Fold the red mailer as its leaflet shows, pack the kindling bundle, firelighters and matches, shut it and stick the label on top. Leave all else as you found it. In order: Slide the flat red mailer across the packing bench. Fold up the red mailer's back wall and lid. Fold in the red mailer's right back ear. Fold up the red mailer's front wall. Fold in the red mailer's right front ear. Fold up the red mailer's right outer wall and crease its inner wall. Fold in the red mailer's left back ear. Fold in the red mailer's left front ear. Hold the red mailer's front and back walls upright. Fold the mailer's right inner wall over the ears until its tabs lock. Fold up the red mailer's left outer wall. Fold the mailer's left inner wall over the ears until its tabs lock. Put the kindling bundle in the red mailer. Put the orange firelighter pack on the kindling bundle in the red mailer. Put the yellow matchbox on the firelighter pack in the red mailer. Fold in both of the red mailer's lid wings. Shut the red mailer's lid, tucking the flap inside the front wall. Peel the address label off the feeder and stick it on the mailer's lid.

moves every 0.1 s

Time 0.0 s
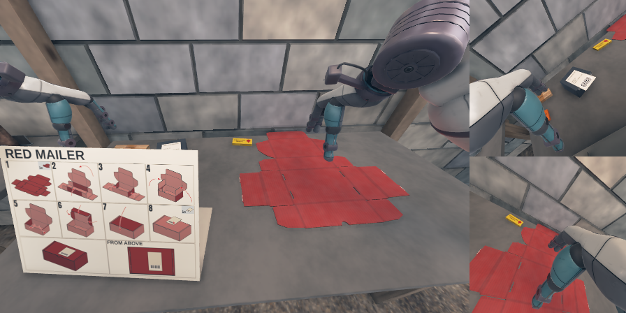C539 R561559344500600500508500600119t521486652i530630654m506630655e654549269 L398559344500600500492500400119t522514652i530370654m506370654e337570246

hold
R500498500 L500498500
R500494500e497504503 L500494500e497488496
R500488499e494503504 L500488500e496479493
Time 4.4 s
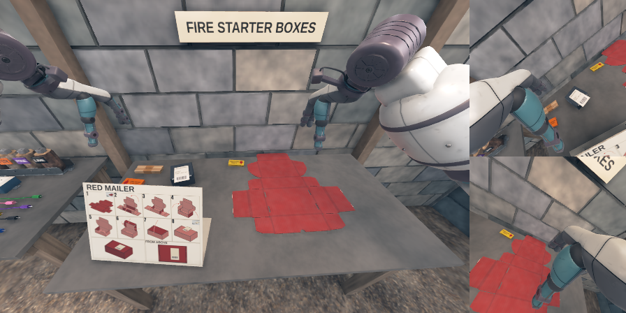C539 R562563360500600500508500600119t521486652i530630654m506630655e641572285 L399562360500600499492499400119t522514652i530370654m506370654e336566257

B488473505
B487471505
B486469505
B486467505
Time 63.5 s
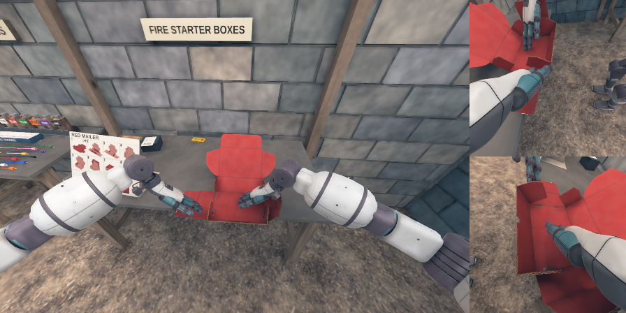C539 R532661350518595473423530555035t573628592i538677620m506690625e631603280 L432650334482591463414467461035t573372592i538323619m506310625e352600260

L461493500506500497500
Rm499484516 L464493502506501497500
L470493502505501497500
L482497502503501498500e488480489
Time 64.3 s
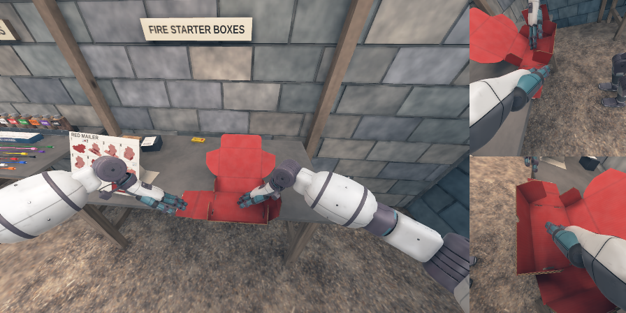C539 R532661350518595473423530556035t573628592i538677620m507690625e631602280 L418647334486595472412475460035t573372592i537323619m506310625e340586248

Rm499483517 Lt503504501i497504506
Lt504505501i495504505
Rm499482517 Lt527517502i496512511
Rm499483516 Lt528517501i499512511
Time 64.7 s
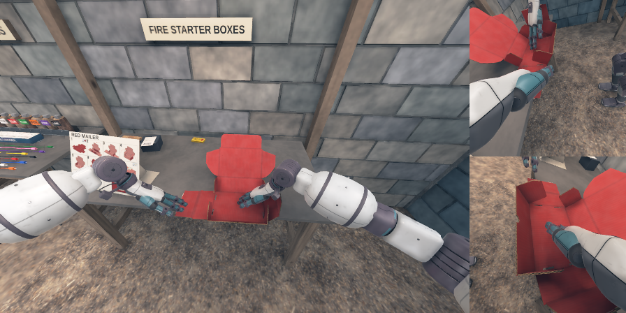C539 R532661350518595473423530556035t573628592i538677620m506690625e631602280 L418647334486595472412475460039t588382594i533335632m506310625e340586248

Lt527518501i502513511
Rm499482516 Lt523520499i505514510
Lt521521497i507514509
Lt519523499i507515508
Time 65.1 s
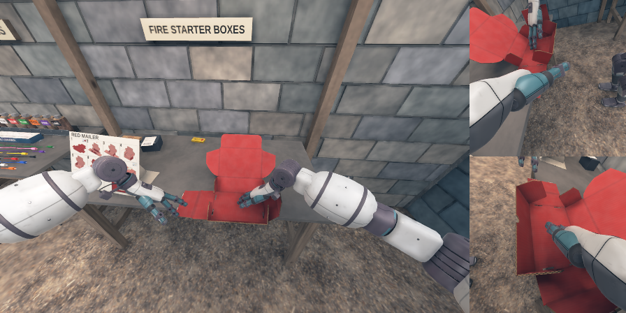C539 R532661350518595473423530556035t573628592i538677620m506690625e631602280 L418647334486595472412475460052t615403593i537351645m506310625e340586248

Rm499482517 Lt515528504i504515507
Rm499481518 Lt511533508i501515507
Lt510532505i499516506
Lt506534505i498516505
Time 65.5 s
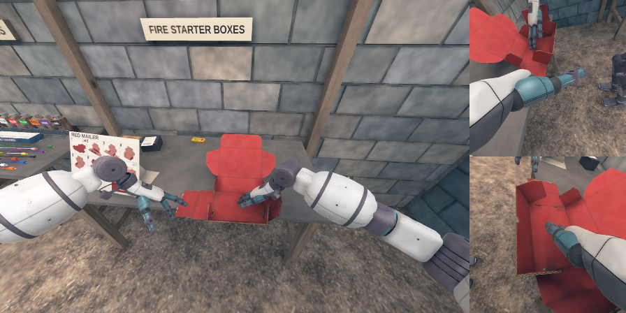C539 R532661350518595473423530556035t573628592i538677620m506690625e631602280 L418647334486595472412475460078t631439599i541370653m506310625e340586248

Lt502537506i498516504
Lt500537504i497516503
Rm499481519 Lt498536502i497516502
L499501501t497535498i498516501
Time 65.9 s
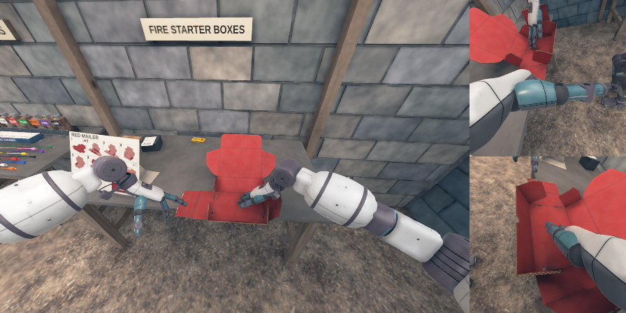C539 R532661350518595473423530556035t573628592i538677620m506690626e631602280 L418647334486595472412475460115t633487605i537393658m506310625e340586248

Lt495534495i498516500
Rm499481518 Lt493530495i498516499
Rm499482517 Lt493522497i498516499
Rm499483516 Lt495514497i498516498
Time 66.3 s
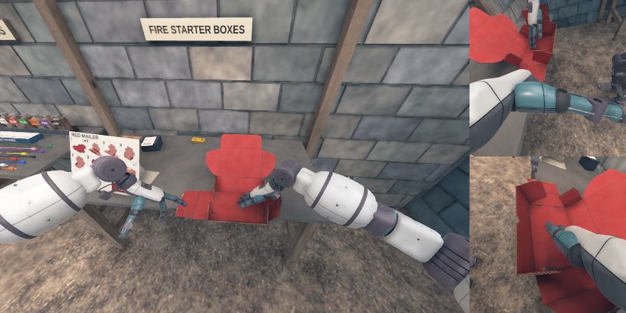C539 R532661350517595473423530556035t573628592i538677620m506690626e631602280 L417647334486595472412475460119t626522600i535413657m506310625e340586248

L504502503499497497500t495508501i498516497
L511504507496490491500t491507506i498515496
Rm499482517 L516505510494485486500t488506510i498515495
Rm499482517 L518506511494484485500t489505509i498515494
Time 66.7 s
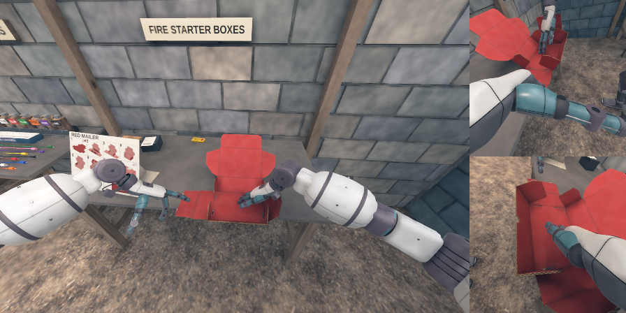C539 R532661350517595473423530556035t573628592i538677620m506690626e631602280 L422648336500594467415483450119t617528606i533430653m506310625e341589247

L518506510495484485500t489505507i498514494
L519506510495484484500t489505507i498514493
L519506510494484484500t487505508i498512493
L518507509494484484500t483505510i498509494
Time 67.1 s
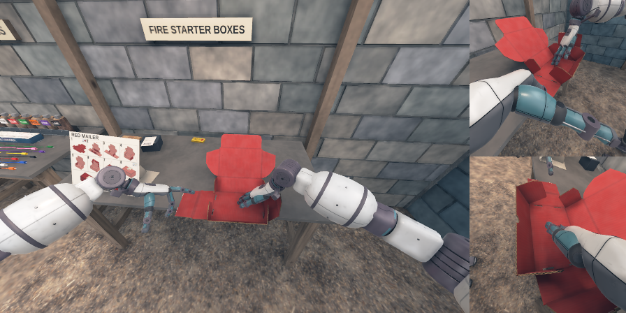C539 R532661350517595473423530556035t573628592i538677620m506690626e631602280 L433649340533586462429497430119t601533619i530450644m506310625e344596244

L518507509494484485500t485505508i499506495
Rm499482516 L519507509495484485500t486504506i499504496
L520507509495483484500t486504505i499503496
L519508508494483484500t484506504i500502496
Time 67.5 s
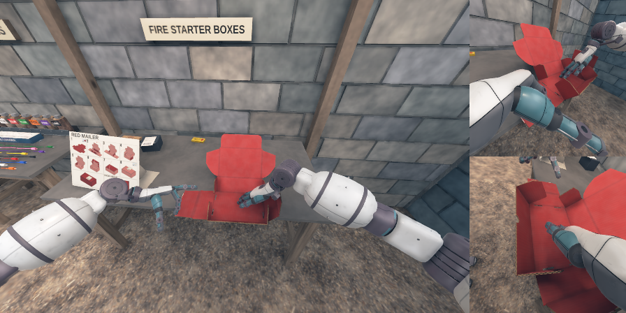C539 R532661350517595473423530556035t573628592i538677620m506690625e631602280 L442651344561573467448505415119t582537628i528455638m506310625e347604239

L519508508494484485500t481503506i500502496
Rm499482517 L520508507495484485500t481502506i500502496
L520508507495483485500t481501505i500502496
L520508507494483484500t478501505i500502496
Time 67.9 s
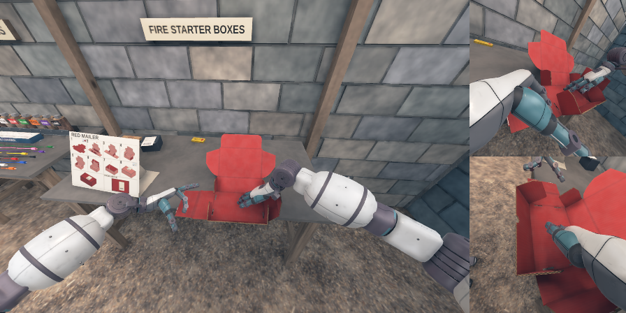C539 R532661350518595473423530556035t573628592i538677620m506690625e631602280 L451653347581554479471507404119t558540636i528458633m506310625e353615232

L521508507494484484500t478500504i500502496
L521509507495484485500t478499503i500502496e519526482
Re487497517 L522509506495484485500t482499502i500502496e520525481
L522508506494484485500t484499501i500502496
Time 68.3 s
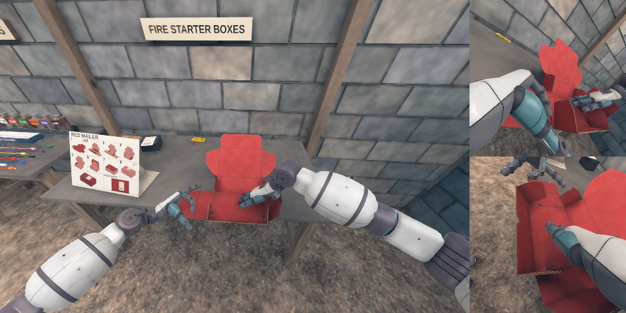C539 R532661350517595473423530556035t573628592i538677620m506690625e631602280 L459654350593536494492504400119t534539640i528460628m506310625e361625224

L518506505495486487500i499501496
Rm499481518 L510504503i499501496
Li500501496
Lt499500500i500501496
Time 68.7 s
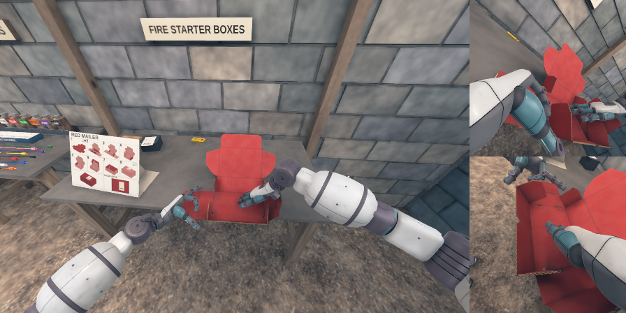C539 R532661350518595473423530556035t573628592i538677620m506690625e631602280 L464655352597525505505499400119t525538641i528462622m506310625e367631220

Rm499481518 Li500501496
Li500501496
Li500500496
Li500500496
Li500500496
Li500500496
L504502502i500500495
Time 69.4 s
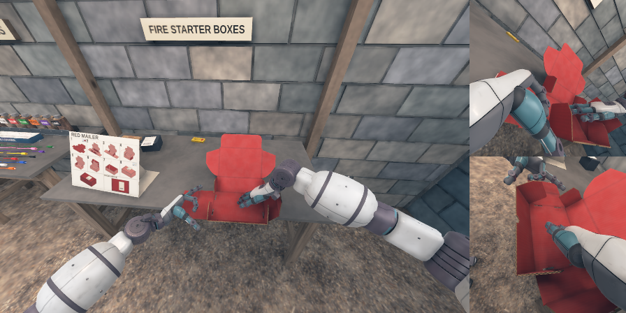C539 R532661350518595473423530556035t573628592i538677620m506690625e632602280 L464655352597525505505500400119t524538641i528463614m506310625e367631220

L513504502499500500500i500500496
L521505503i500500496
Rm500482518 L525506503498500500500i500500496
L522506506i500500496
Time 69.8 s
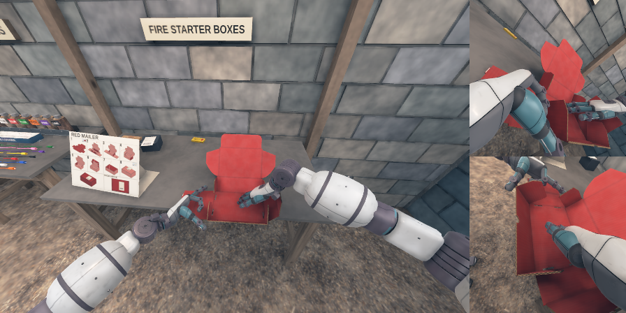C539 R532661350518595473423530556035t573628592i538677620m506690626e631602280 L471657353597525504505498400119t524538641i528463608m506310625e368632224

L516505512498501500500i500499496
L510504517498502500500i500499496
L507503520498502500500i500499496
L507504519498504500500t500501499i500499496
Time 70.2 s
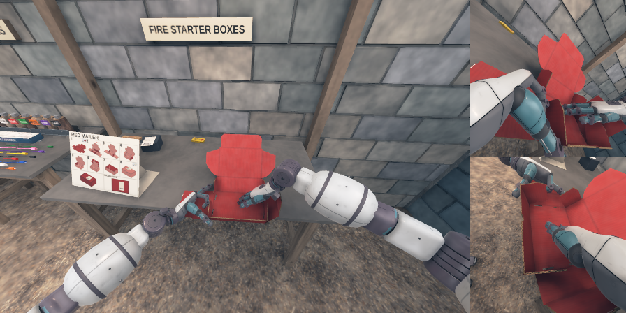C539 R532661350518595473423530556035t573628592i538677620m507690626e632601280 L477658358597524501502496400119t524538641i528462603m506310625e370633232

Rm499482517 L508503517499506500500t500502499i500499496
L508503514499507500500t499502499i500499496
Lt495501499i500499496
Rm499482516 Lt492502498i500499496
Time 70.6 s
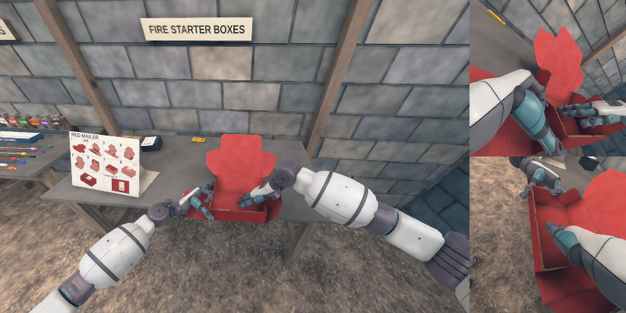C539 R532661350517595473423530556035t573628592i538677620m506690626e632601280 L479659363597524492493494400119t525538641i528461598m506310625e375636239

L501501502500499500500t492502497i500498496
Rm499484515 L501502502t492501498i501498496
Rm499483516 Lt496500499i501498496
Lt501498501i501498496m500511511
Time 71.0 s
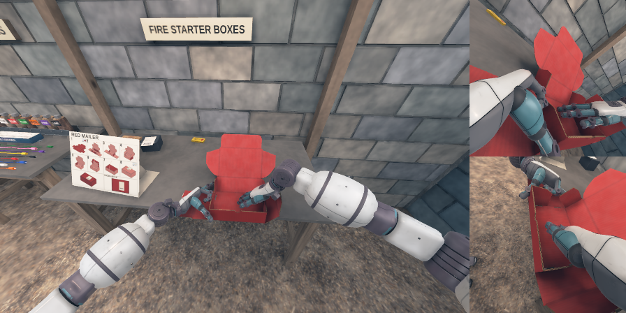C539 R532661350518595473423530556035t573628592i538677620m506690626e632602280 L479658363597523492493494400119t517540638i529458592m506310625e375636239

Lt502496503i500498496m499513513
Rm500483516 Lt505495504i500498497m499513512
Lt506496504i500498497m500511509
Lt504497503i500498497m500513510
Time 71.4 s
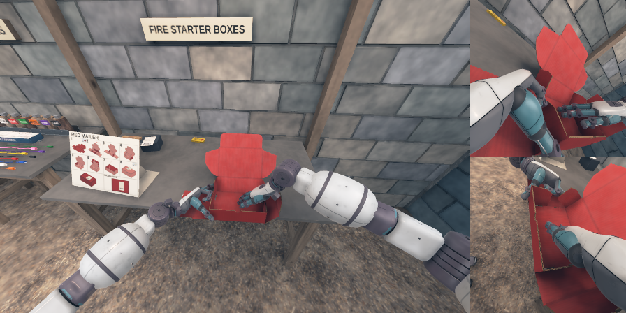C539 R532661350518595473423530556035t573628592i538677620m506690626e632602280 L479659363597524492494494400119t520536641i529456588m505322637e375636239

Lt499499501i500498497m501514510
Lt493502497i500497497m501513509
Rm500483516 Lt493506495i501497497m501509506
Lt497505496i501497497m501504501
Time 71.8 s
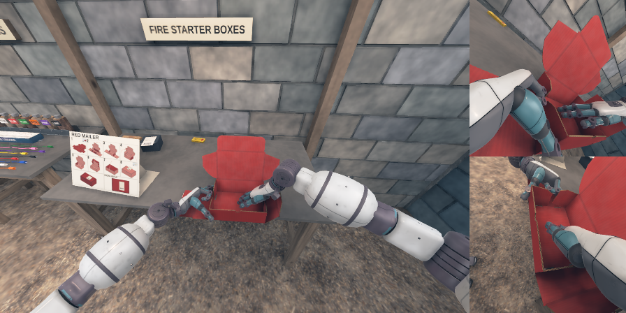C539 R532661350518595473423530556035t573628592i538677620m506690626e632602281 L479659363597523493494495400119t517535642i529453584m506333645e375636239

hold
hold
Lt495496502i500497497m499495496
Lt495494503m499492494
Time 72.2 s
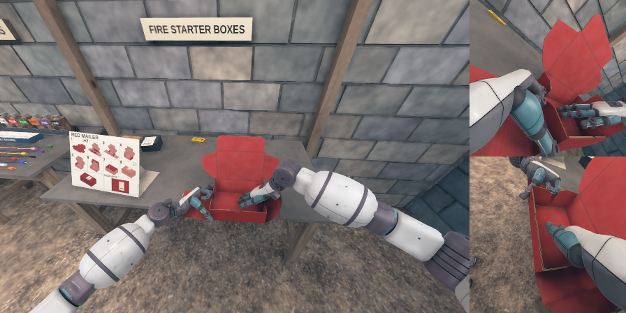C539 R532661350518595473423530556035t573628592i538677620m506690626e632602280 L479659363597524493494494400119t516539639i530450581m506334644e375636239

L502500501501500500500t492493503m498491493
L503497501505500500500t491494502m500498499
L505495501507499500500t492497500m500503503
L506495501508499500500t492498499m501505504e507507494
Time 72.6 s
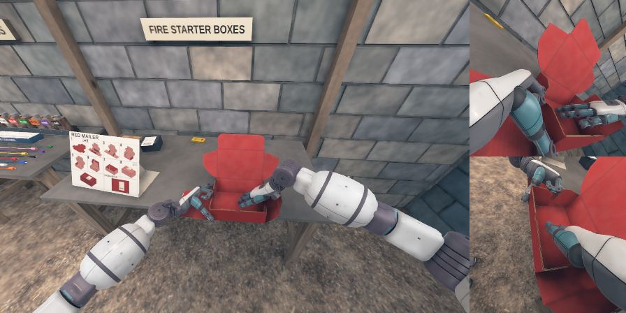C539 R532661350518595473423530556035t573628592i538677620m506690625e632602281 L480657363597524494494499400119t508533641i530447579m505328640e377637238

Rm500483517 L507496501507499500500t494500498m502506505e508507495
L506499502505499500500t498500499m504509506
L505501502t501500501m505510507
Lt504499502m505510505
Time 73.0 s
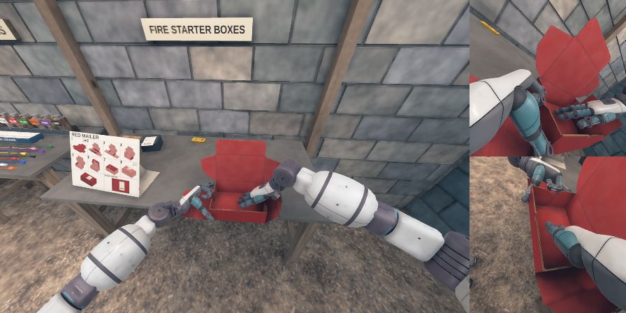C539 R533661350518595473423530556035t573628592i538677620m506690626e632602281 L480655363597525495494505400119t505534640i530448579m507334645e378638238

Rm500483516 Lm503505503
Lt501499500m500505502
Rm501484515 Lt511492506m497507503
Lt514493506m495507503
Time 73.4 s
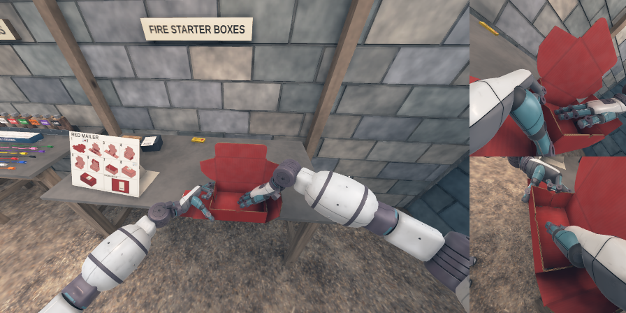C539 R533661350518595473423530556035t573628592i538677620m506689626e632601280 L480655363597525495493506400118t506533641i530448579m508340648e379639237

Lt521495506m493508503
Lt517496504m493508502
Rm502485515
Lt513496503m499505502
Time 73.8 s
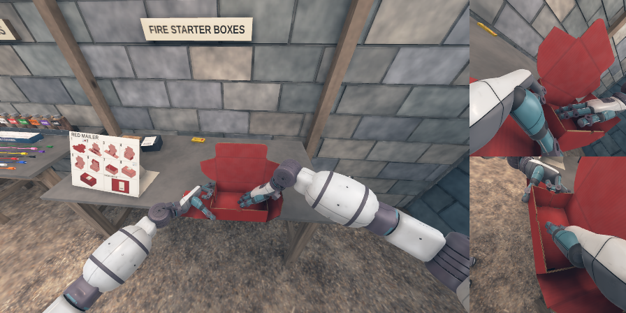C539 R533660350517595473423530557034t573628592i538677620m505689627e632601280 L480656363597525495493508401114t518531644i530448579m502344648e380640237

Rm503485514 Lm503503503
hold
Rm503485514
Rm503486513
hold
Rm503487513
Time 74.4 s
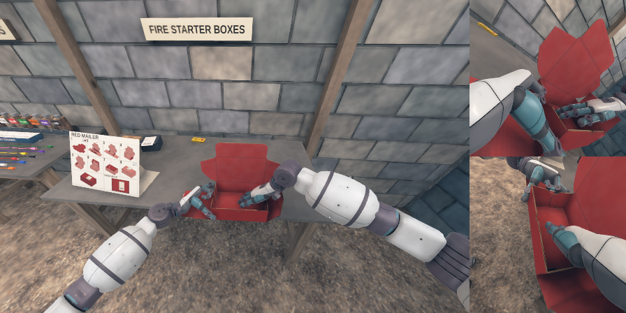C539 R533660350517595473423530557034t573628592i538677620m506689627e632601280 L480656363597524495493508401116t521531644i530448579m504342648e380640236

hold
R498511496m503487513
R493503498 L504501502
R489496500 L504502502499498500500
R488490501m506490509 L504503501500498500500
